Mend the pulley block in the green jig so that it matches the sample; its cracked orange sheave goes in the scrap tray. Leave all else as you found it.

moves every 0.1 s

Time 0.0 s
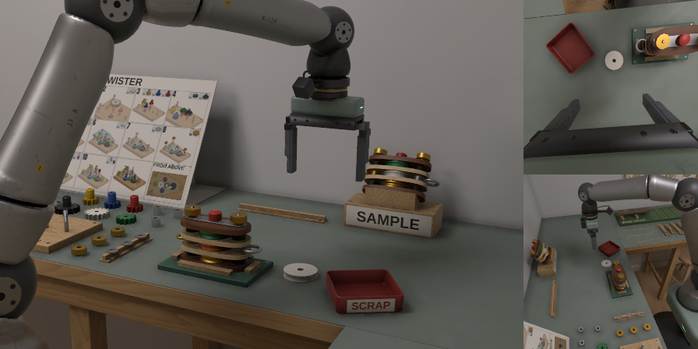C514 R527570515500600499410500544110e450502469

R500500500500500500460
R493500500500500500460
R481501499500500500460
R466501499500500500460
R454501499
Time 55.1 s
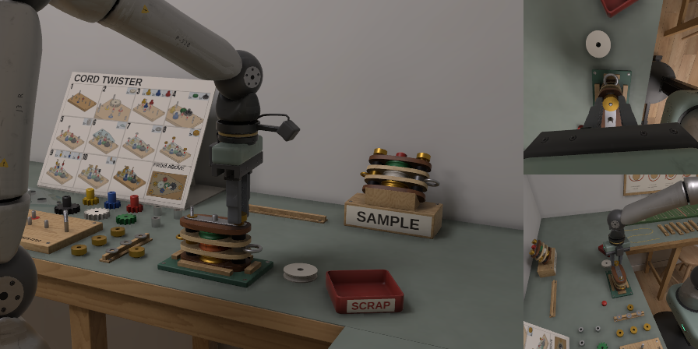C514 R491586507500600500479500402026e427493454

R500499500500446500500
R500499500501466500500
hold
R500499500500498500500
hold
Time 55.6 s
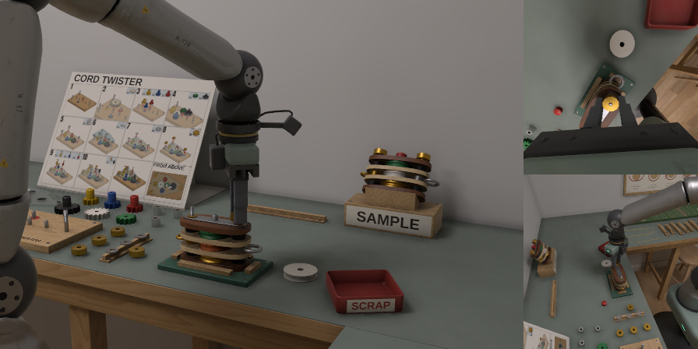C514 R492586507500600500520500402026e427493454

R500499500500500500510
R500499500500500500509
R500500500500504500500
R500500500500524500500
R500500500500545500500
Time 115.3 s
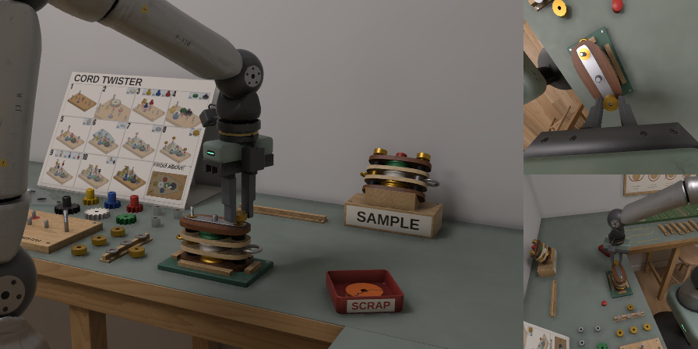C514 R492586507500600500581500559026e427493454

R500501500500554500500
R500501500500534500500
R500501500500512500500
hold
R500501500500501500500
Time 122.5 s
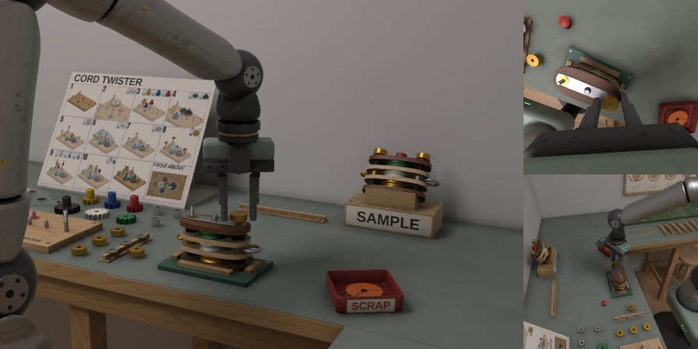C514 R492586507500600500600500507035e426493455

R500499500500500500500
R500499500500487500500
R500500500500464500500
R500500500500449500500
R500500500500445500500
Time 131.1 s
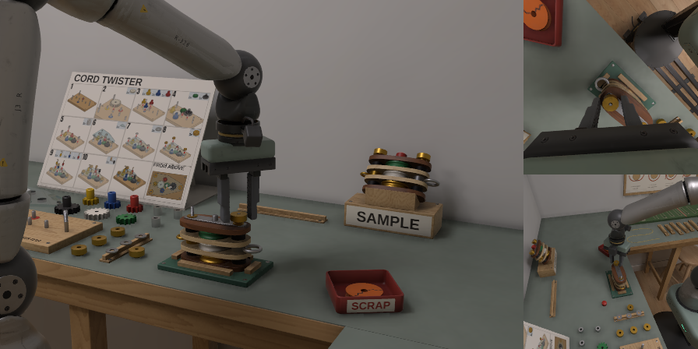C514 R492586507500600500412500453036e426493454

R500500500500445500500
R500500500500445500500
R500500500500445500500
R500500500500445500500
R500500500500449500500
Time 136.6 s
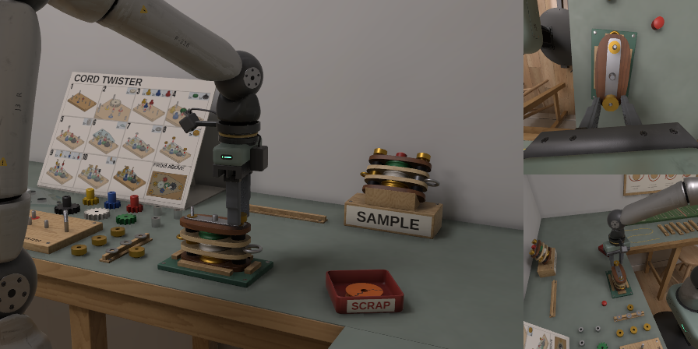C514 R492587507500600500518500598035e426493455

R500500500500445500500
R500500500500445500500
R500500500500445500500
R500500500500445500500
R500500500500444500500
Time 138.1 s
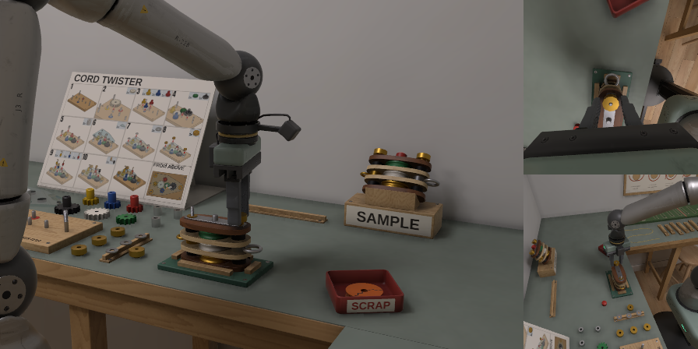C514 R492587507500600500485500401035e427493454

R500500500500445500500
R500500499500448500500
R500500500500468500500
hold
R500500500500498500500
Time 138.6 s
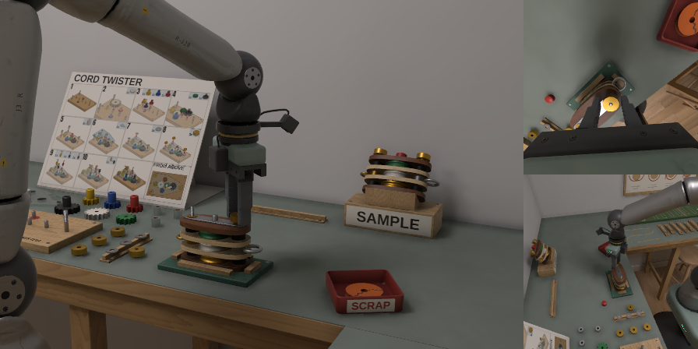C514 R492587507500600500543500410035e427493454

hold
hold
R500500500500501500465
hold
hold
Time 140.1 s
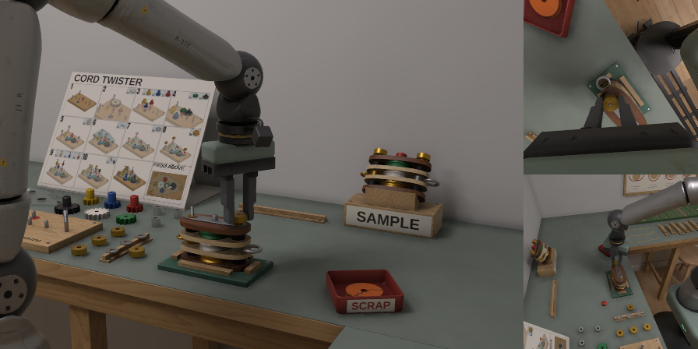C514 R492587507500600500409500458025e427493455

R500501500500558500500
R500501500500558500500
R500501500500558500500
R500501500500558500500
R500501500500558500500
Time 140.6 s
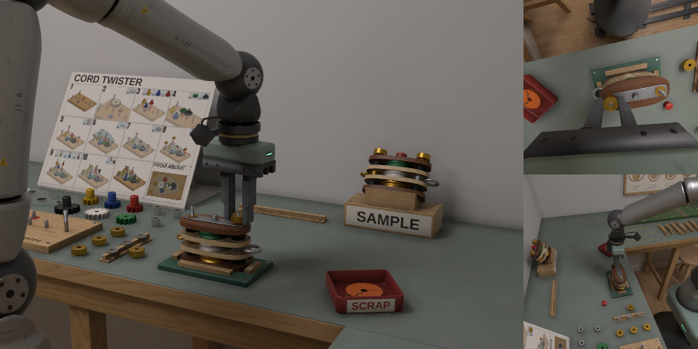C514 R492587507500600500422500562025e426493455

R500501500500557500500
R500501500500557500500
R500501500500558500500
R500501500500558500500
R500501500500558500500
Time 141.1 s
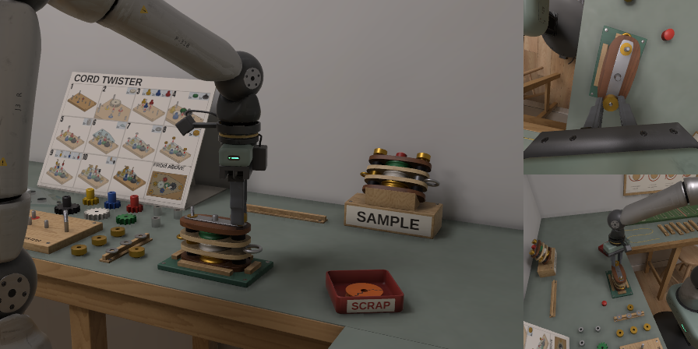C514 R492587507500600500520500598025e426493455

R500501500500558500500
R500501500500558500500
R500501500500558500500
R500501500500558500500
R500501500500558500500
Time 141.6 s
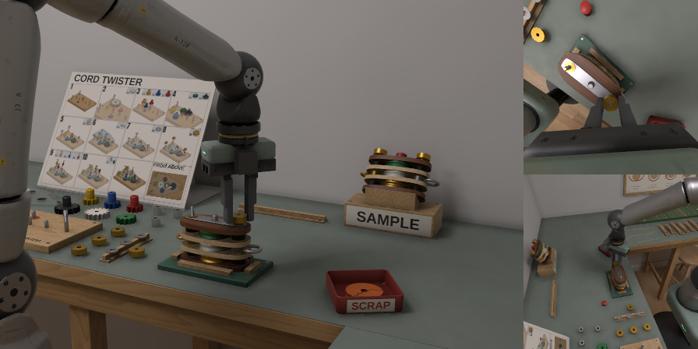C514 R492587507500600500597500526025e426493455

R500501500500558500500
R500501500500558500500
R500501500500554500500
R500501500500534500500
hold
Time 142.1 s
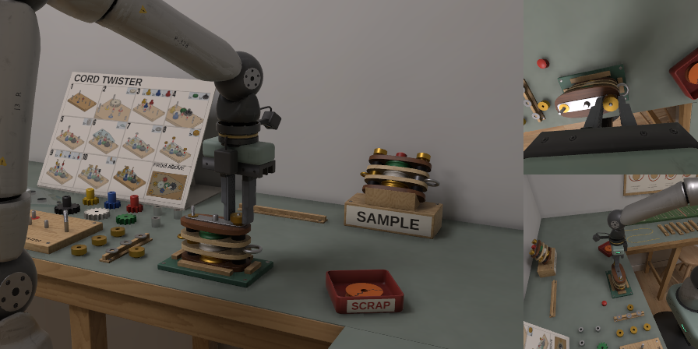C514 R492587507500600500584500446025e426493456

hold
hold
R500501500501501500511
hold
R500501500500500500500
hold
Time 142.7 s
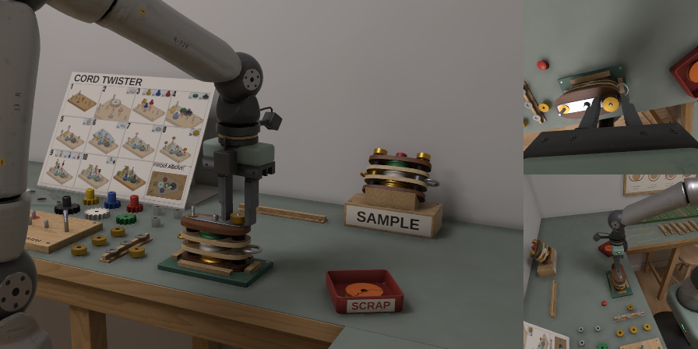C514 R492587506500600500583500444036e426493456

R500493501500498500500
R500482501500495500500
R491480503500484500504
R478488508500468500500
R467496513500456500500
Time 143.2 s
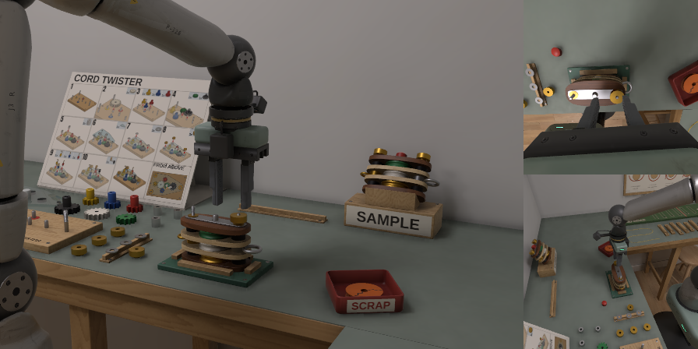C514 R487581508500600500595500468040e423492452

R462499514500451500500
R460499515500450500500
R460500516500450500500
R460500515500449500500
R460500515500449500500
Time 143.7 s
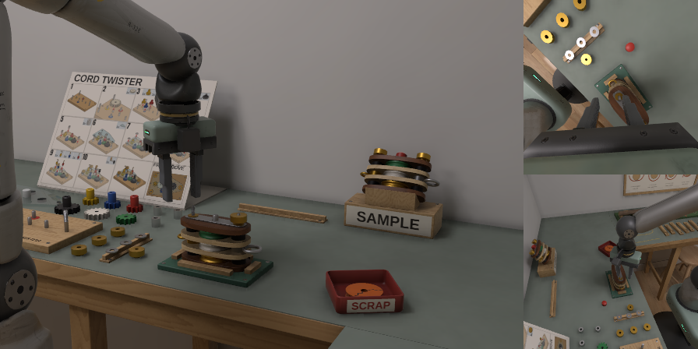C514 R467580516500600500586500552040e417491446

R462502514500450501500
R465506514500449501500
R471512511500449500500
R479520508500450500500
R487527505500451500500
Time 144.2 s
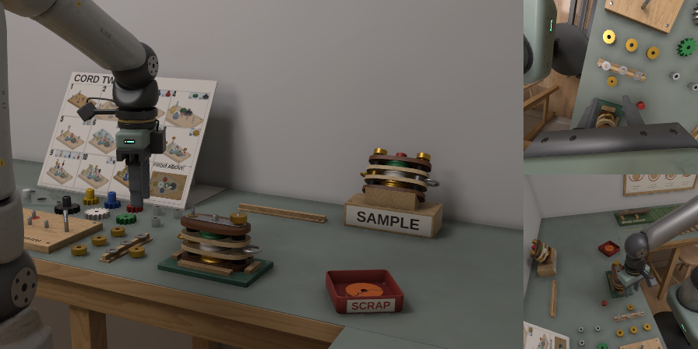C514 R448586523500600500495500600040e416491446

R494532503500454500500
R498529501500462500500
R500521500500473500500
R500512499500484500500
R500506500
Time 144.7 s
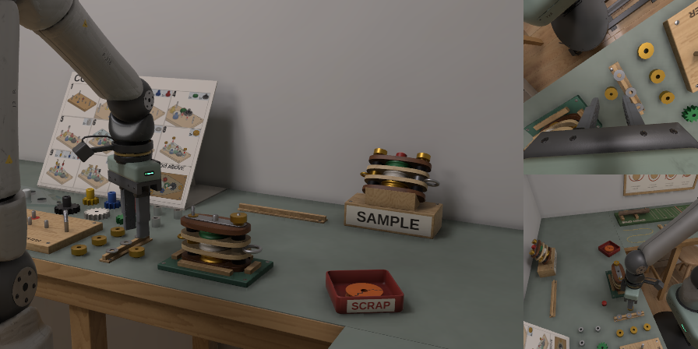C514 R446599524500600500438500578040e418492453

R500502500500498500500
hold
hold
R500512500
R499523500
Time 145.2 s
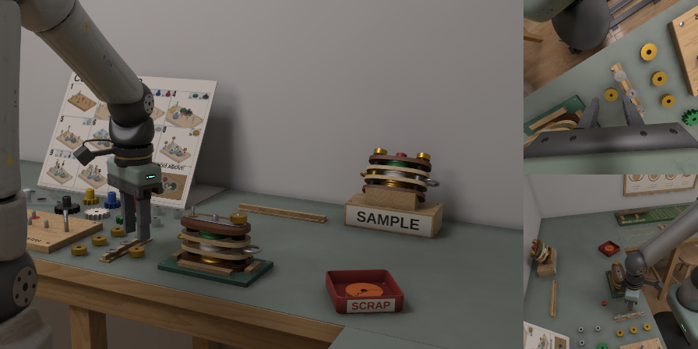C514 R446601524500600500436500577040e418492454

R500523501
R500515500
R500509500
hold
hold
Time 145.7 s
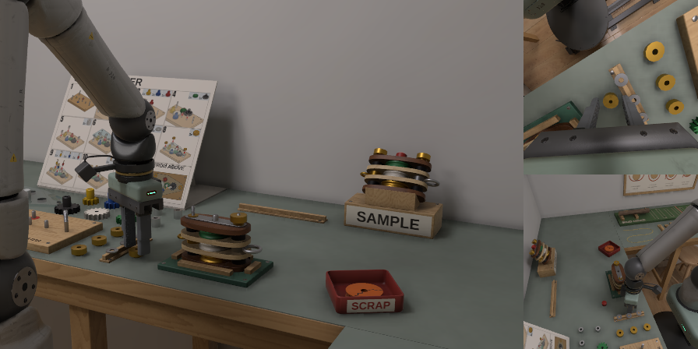C514 R446606524499600501436499577040e420492458

R500499499
R500489499
R500481500
R501481500
R500488500
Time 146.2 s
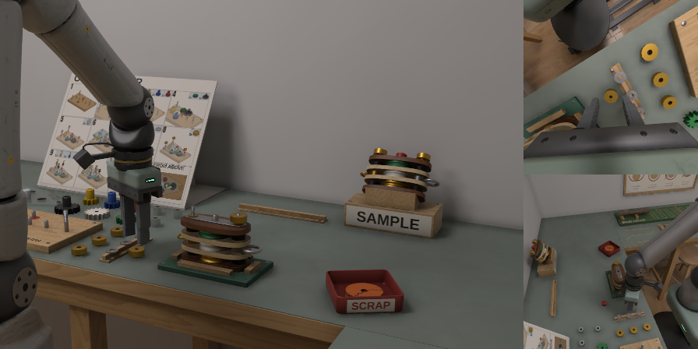C514 R446601524500600500436500577040e418492454

R500495500
hold
hold
R500512500
R500523500
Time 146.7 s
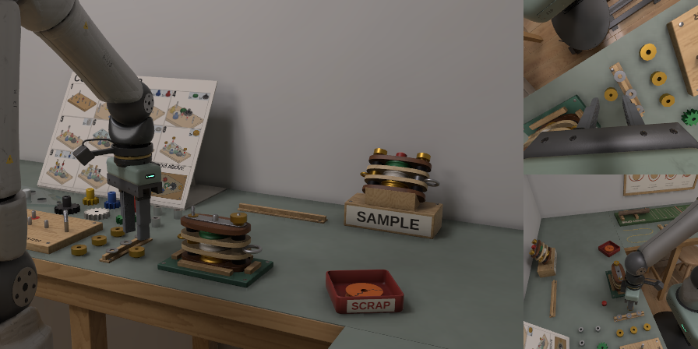C514 R446600524500600500436500577040e418492454

R500523501
R500516500
R500509500
hold
hold
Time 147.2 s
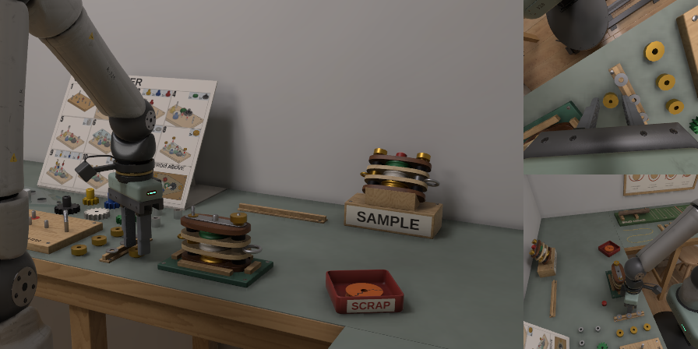C514 R446606524499600501436499577040e420492458

R500499500
R500489500
R500481500
R500481499
R500488500
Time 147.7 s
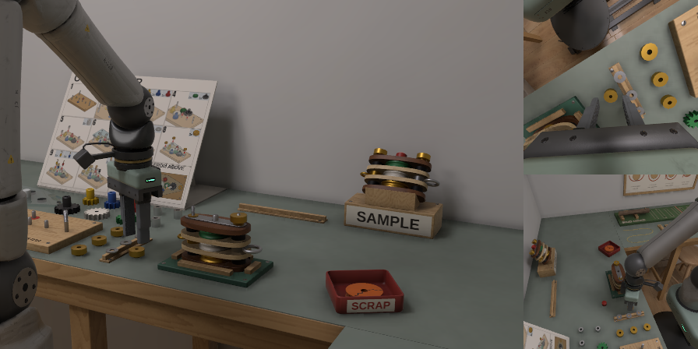C514 R446600524500600500436500577040e418492454

R500495500
hold
hold
R500512500
R500523500
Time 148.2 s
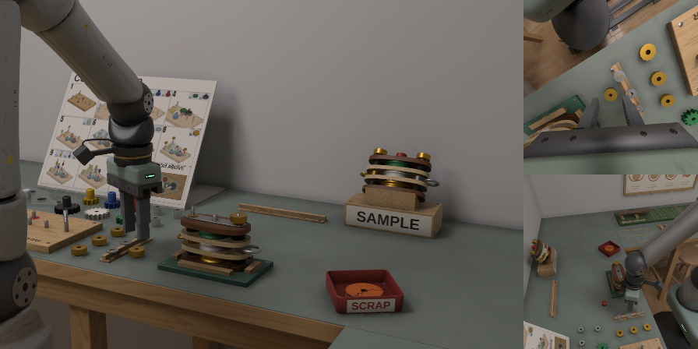C514 R446601524500600500436500577040e418492454

R501523500
R500516500
R500509500
hold
hold
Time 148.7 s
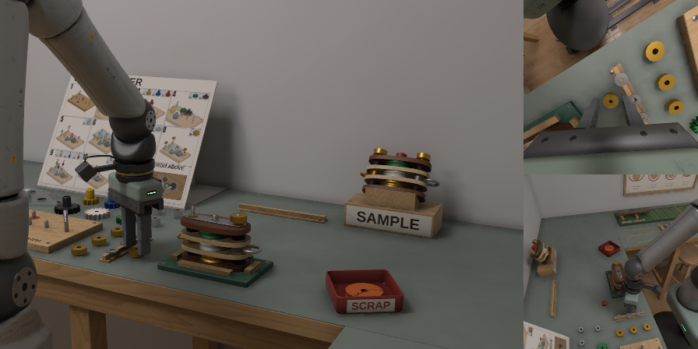C514 R446606524499600501436499577040e420492458

R500498500
R500489500
R500481500
R500481500
R500488500
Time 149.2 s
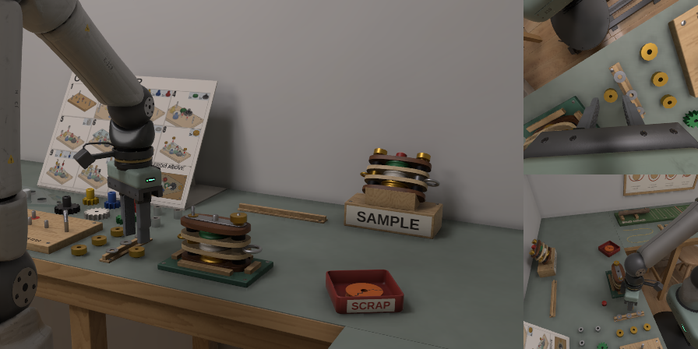C514 R446600524500600500436500577040e418492454

R500495500
hold
hold
hold
R500513499
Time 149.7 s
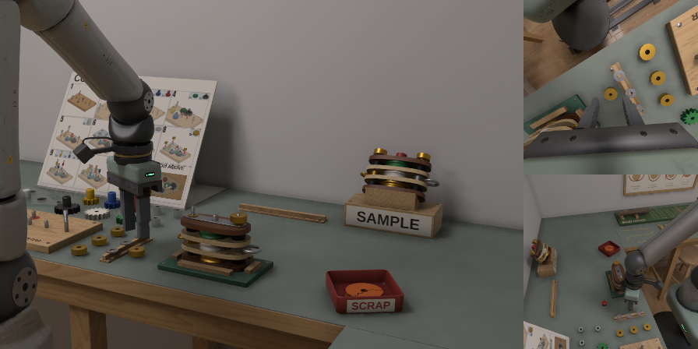C514 R446599524500600500436500577040e418492453

R500524499
R500523500
R500516500
R500509500
hold
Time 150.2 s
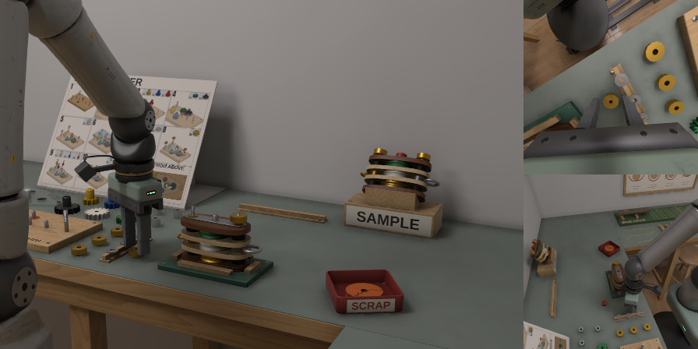C514 R446606524499600501436499577040e420492458

hold
R500499500
R500489500
R500481500
R501481500
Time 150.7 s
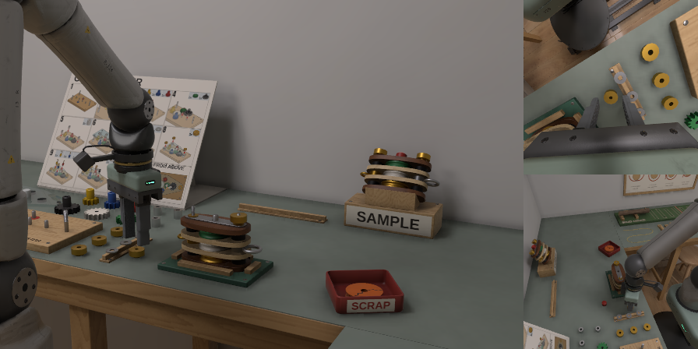C514 R446601524500600500436500577040e419492455

R500488500
R500495500
hold
hold
hold
R500500500500489500496
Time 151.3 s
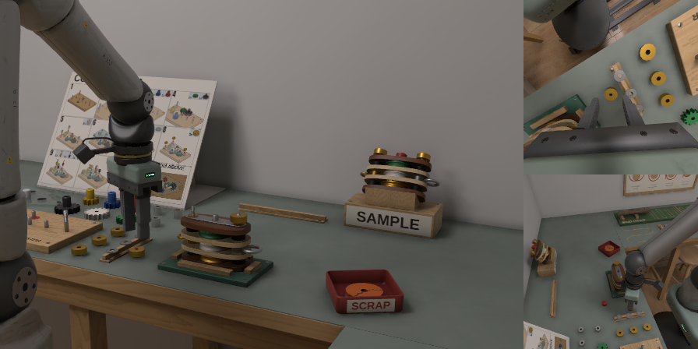C514 R446599524500600500436500577040e418492453

R500500500500476500500
R500500500500463500500
R500500500500454500500
R500500500500450500500
R500500500500448500500
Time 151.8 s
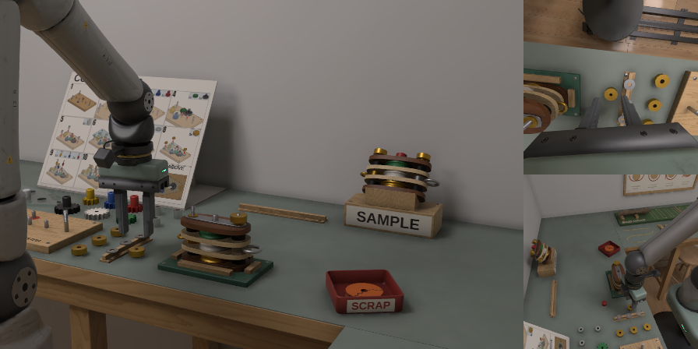C514 R446599524500600500401500516036e418492453

R500500500500448500500
R500500500500448500500
R500500500500448500500
R500500500500448500500
R500500500500449500500
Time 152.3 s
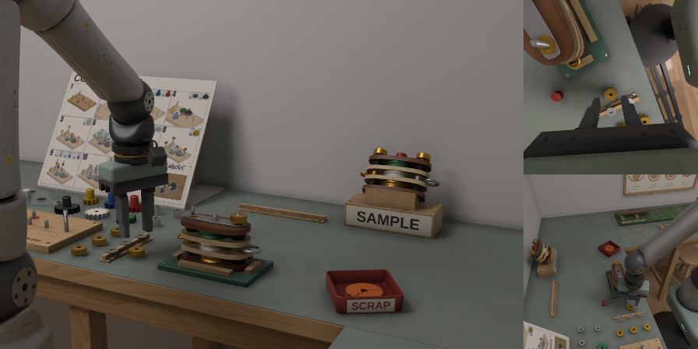C514 R446599524500600500433500425036e418492453

R500500500500452500500
R500500500500463500500
R500500500500476500500
R500500500500487500500
R500500500500494500500
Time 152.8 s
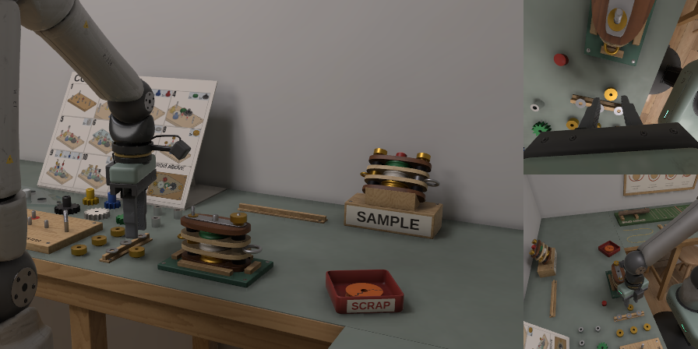C514 R446599524500600500486500401036e418492453

hold
hold
hold
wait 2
R500513499
R500524499
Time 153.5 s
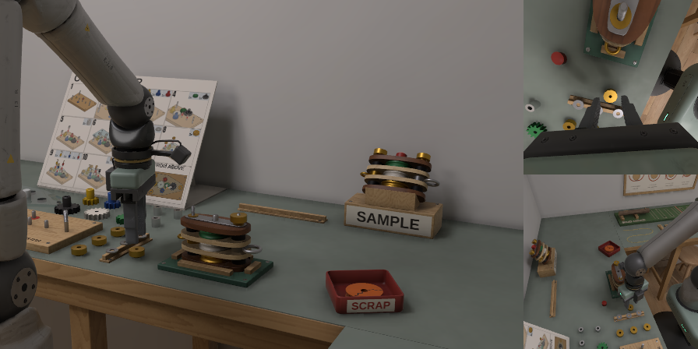C514 R446603524500600499489499401036e419492454

R500523500
R500516500
R500509500
hold
hold
hold
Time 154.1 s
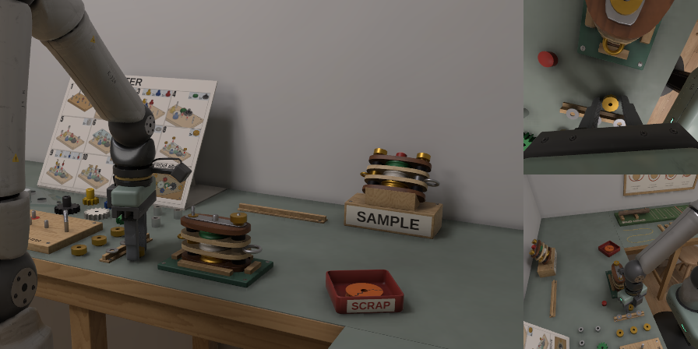C514 R446609524500600500489500401036e420493459

R500500500500499500464
hold
hold
hold
R500494500
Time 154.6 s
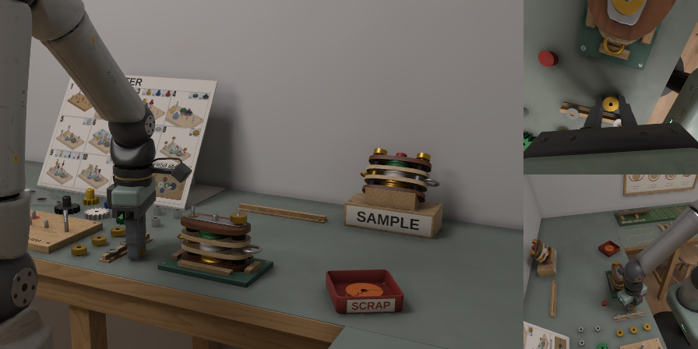C514 R446608524500600500490500400026e420493459

R500483500500498500500
R500469500501493500500
R500457500500488500500
R501449500500483500500
R503447500500481500500
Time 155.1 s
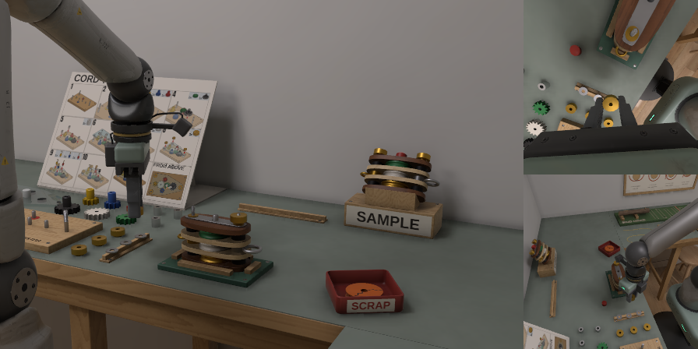C514 R446587524500600500512500401026e416491448

R513453496500479500500
R530466492500477500500
R543480488500478500500
R547492487500481500500
R540499489500485499500
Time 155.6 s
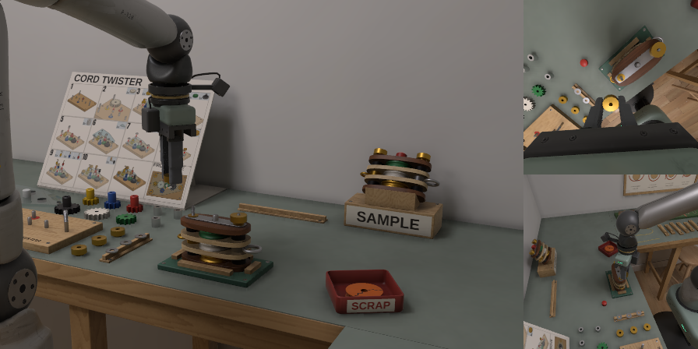C514 R465574518499600500549501413026e417491445

R529501492500490499500
R517500495500494499500
R508500498
R503501500
hold
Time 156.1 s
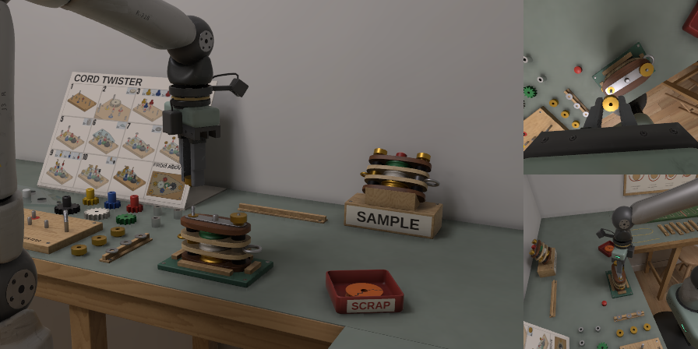C514 R472574517500600500555500417026e418491447

R500500500
hold
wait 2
R499512499
R499523499
R500522500
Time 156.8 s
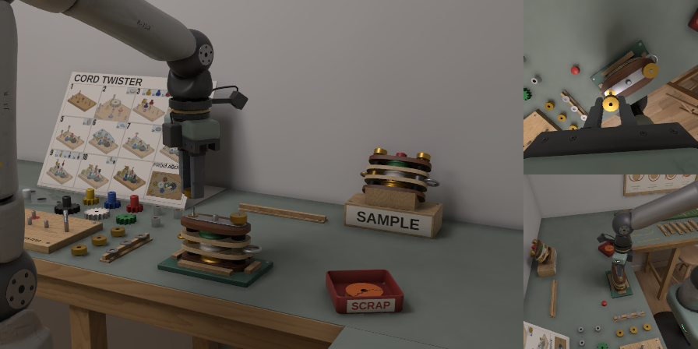C514 R472580516500600500555500417026e419491449

R500517500500499500500
R500514500
R500512500
R500507500
hold
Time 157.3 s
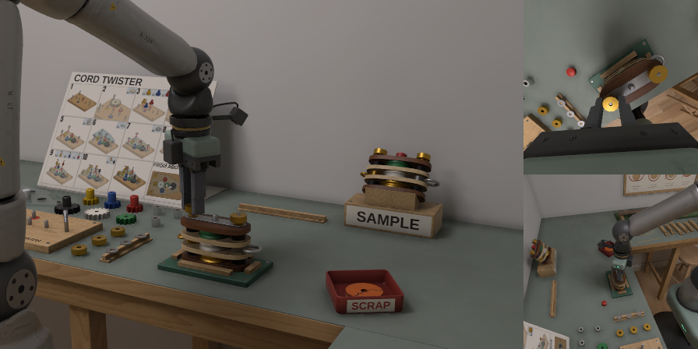C514 R472586517500600500556500417026e420492451

hold
R500501500500525500500
R500501500500550500500
R500501500500557501500
R500501500500558501500
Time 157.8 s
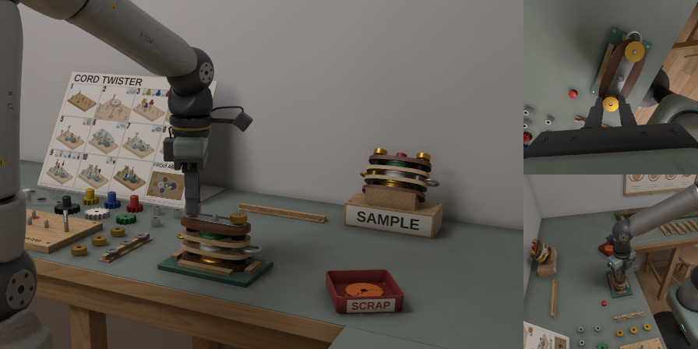C514 R472586517500600500490500401025e420492451

R500501500500559500500
R500501499500558500500
R500501499500558501500
R500501500500559501500
R500501500500559500500
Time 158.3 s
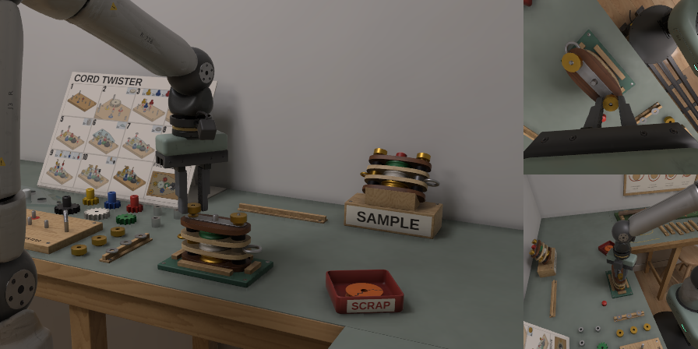C514 R472586517500600500406500465025e420492451

R500501499500559500500
R500501499500558501500
R500501499500559501500
R500501500500559500500
R500501500500559500500
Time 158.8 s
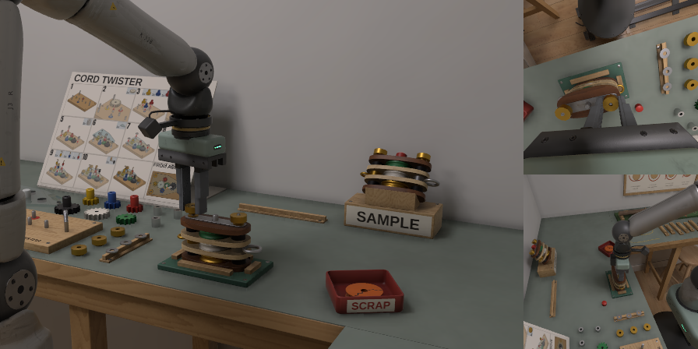C514 R472586517501600500426500568025e420492451

R500501499500558501500
R500501499500558501500
R500501500500559501500
R500501500500559501500
R500501500500558500500
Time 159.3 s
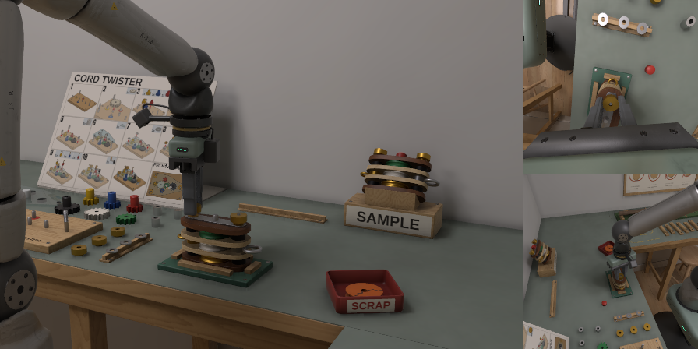C514 R472586517500600500527500596025e420492452

R500501500500558500500
R500501500501559500500
R500502500500555500500
R500501500500534500500
R500501500501512500500
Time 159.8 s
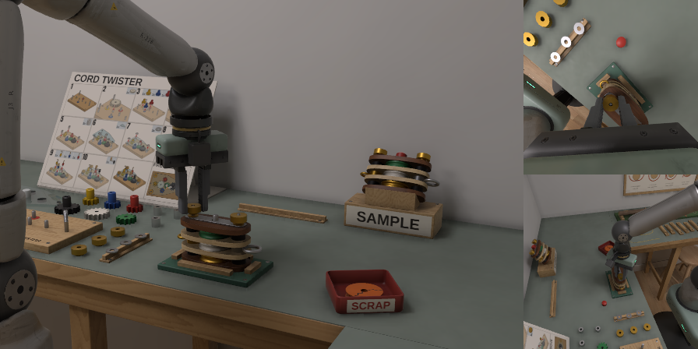C514 R472586517500600500590500543025e420492451

hold
hold
R500502500500500500510
hold
hold
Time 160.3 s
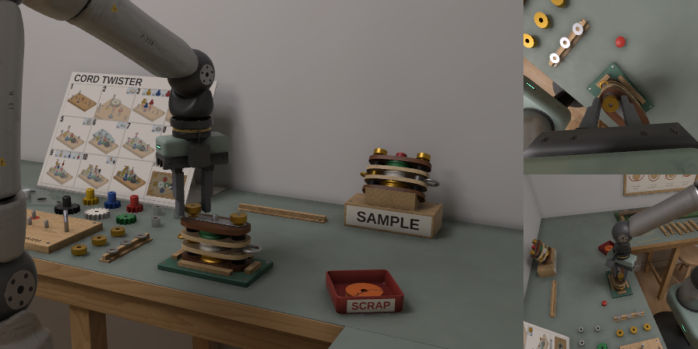C514 R472587517500600500590500543035e421492452

hold
R500499500500488500500
R500499500500465500500
R500499500500449500500
R500500500500445500500
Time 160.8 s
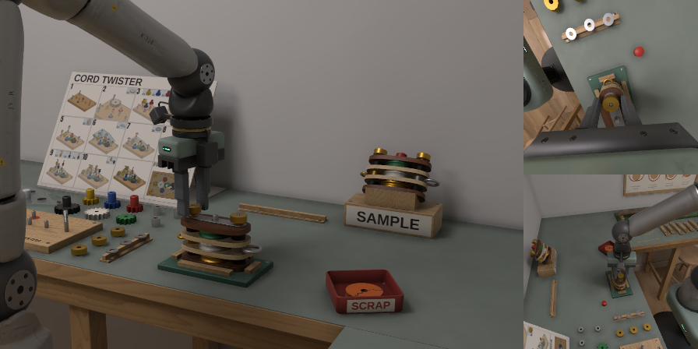C514 R472586516500600500554500584035e420492451

R500500500500444500500
R500500500500444500500
R500500500500444500500
R500500500500444500500
R500500500500444500500
